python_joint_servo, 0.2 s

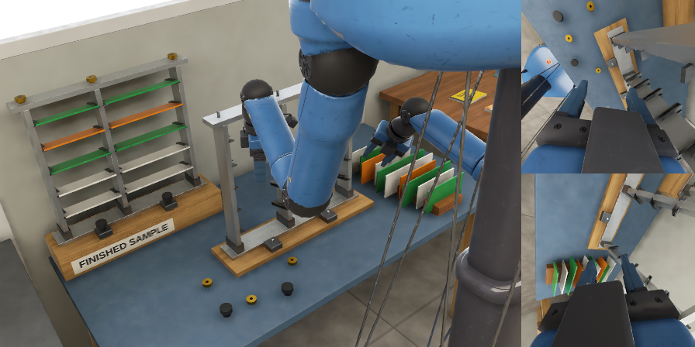R joints 3 -23 127 0 -68 -127, 418 -235 312, 58 -3 -81, 68 56 47, 46. L joints -17 18 97 0 -107 74, 540 77 347, 13 -4 -99, 83 -54 13, 73. Torso joints 798. Base. Camera -483 733 1074, 72 -46 -52, -58 -81 -7
right.servo_j([0.059, -0.405, 2.218, 0.006, -1.192, -2.215])
right.gripper.move(0.046)
left.servo_j([-0.294, 0.312, 1.695, -0.002, -1.872, 1.290])
left.gripper.move(0.073)
torso.move(0.798)
base.move(0.000, 0.000, 0.000)

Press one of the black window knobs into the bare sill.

right.servo_j([0.062, -0.404, 2.236, 0.007, -1.212, -2.218])
left.servo_j([-0.294, 0.318, 1.706, -0.002, -1.889, 1.290])
torso.move(0.772)
